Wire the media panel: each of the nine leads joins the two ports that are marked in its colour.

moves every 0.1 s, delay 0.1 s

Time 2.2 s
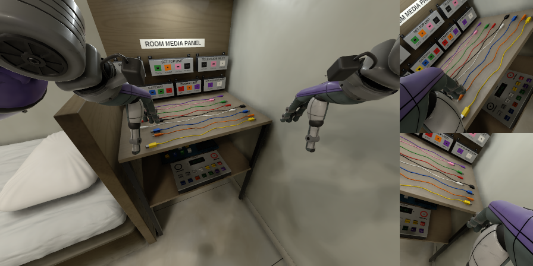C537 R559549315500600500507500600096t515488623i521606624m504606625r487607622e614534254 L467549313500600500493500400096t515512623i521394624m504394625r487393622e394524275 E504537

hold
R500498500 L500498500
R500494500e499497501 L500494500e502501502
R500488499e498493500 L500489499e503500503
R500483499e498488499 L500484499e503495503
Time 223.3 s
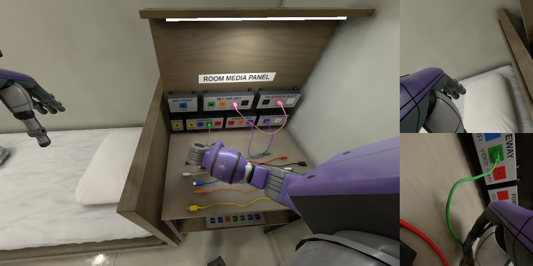C546 R528643344564577493518495598000t517543608i519553609m507545561r490543554e560596287 L419548302500600500545500411096t515512623i521394624m504394625r487393622e385538233 E473546

R464502506m500500501
R465502506r500500501
R465503506m500499501
R468502506
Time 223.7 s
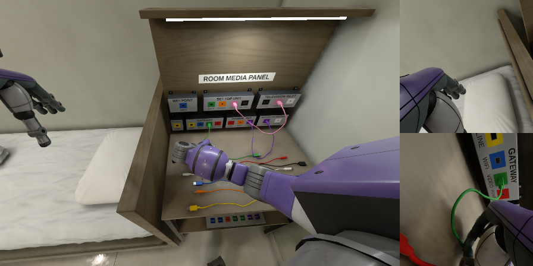C546 R513643347564576493518495598000t517542608i519553609m507545561r490544555e545597290 L419548302500600500545500411096t515512623i521394624m504394625r487393622e385538233 E473546

R474502505
R480501504e479494505
R489501501e490496504
hold
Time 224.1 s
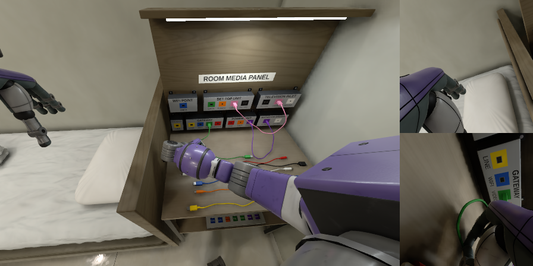C546 R503644349564576493517495598000t517542608i519553609m507545562r490544555e534595291 L419548302500600500545500411096t515512623i521394624m504394625r487393622e385538233 E473546

hold
hold
Ri504484489
Rt502510492i502490492m500500503r500499503
Rt501496497i500502497m500498507r500499505
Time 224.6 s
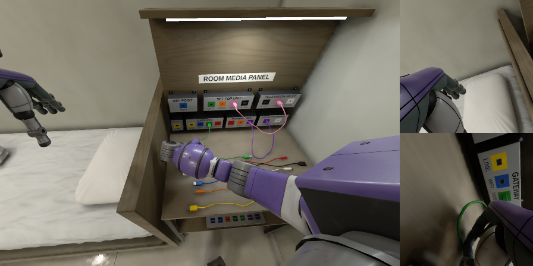C546 R503644348564577493517495598000t517542608i519553609m507545562r490544555e533594292 L419548302500600500545500411096t515512623i521394624m504394625r487393622e385538233 E473546

Rt500487499i498511498m500498509r500497508
Rt499485501i497513500m499499508r500499506
Ri498511501m499501506r500499505
Rt500494500i499504500m500500502r500499503
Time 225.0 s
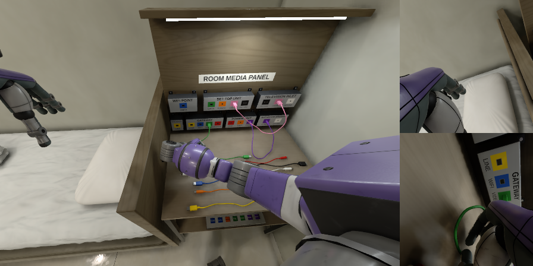C546 R503644348564577493517495598005t517533606i518562607m507543571r490541563e533594292 L419548302500600500545500411096t515512623i521394624m504394625r487393622e385538233 E473546

Rm500501502
Ri500499500m500500501
hold
R500499500t501504499i501496499m500500499r500500499
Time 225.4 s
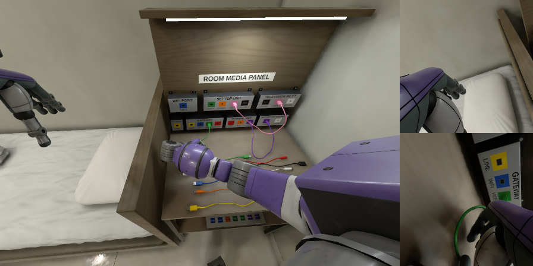C546 R503644348564577493517495598013t517527606i517566607m506543574r490540566e533594292 L419548302500600500545500411096t515512623i521394624m504394625r487393622e385538233 E473546

R500493501t501508498i501493497m500500497r500500497
R500485501t501509497i502492496
R500476500t499498501i499503501m500500501r500500501
R500473500t499495502
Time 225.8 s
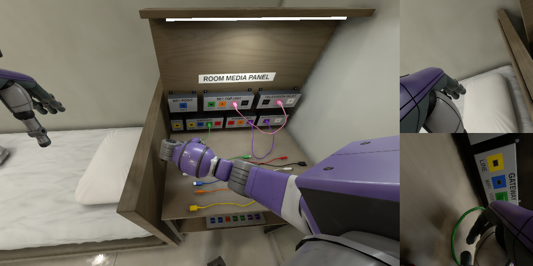C546 R503640349564577493517495598002t518535604i519559604m506543572r490540563e534594293 L419548302500600500545500411096t515512623i521394624m504394625r487393622e385538233 E473546

R500481500
Rr500500501
hold
hold
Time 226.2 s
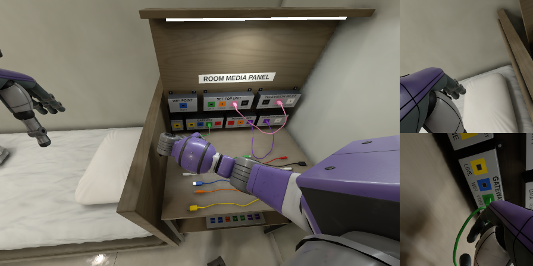C546 R503633348564577493517495598011t517529606i517565607m506543574r490540566e535593294 L419548302500600500545500411096t515512623i521394624m504394625r487393622e385538233 E473546

R500500500
R501497504500499501500t500497500i500503500
R503493511501496503500
R511491514502492505500
R522491511503488507500
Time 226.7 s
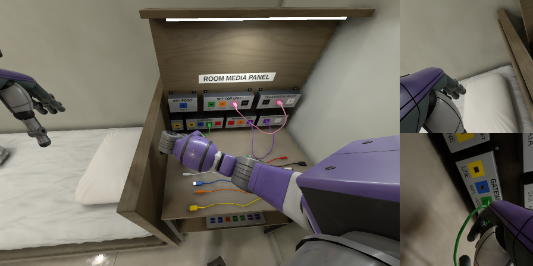C546 R503632351562578496514494599014t517526606i517568607m506543574r490540566e536593295 L419548302500600500545500411096t515512623i521394624m504394625r487393622e385538233 E473546

R532493504504486509500
R536495496504484509500
R540498490504485506500e568493486
R545501486503489502500i499500500e565487485
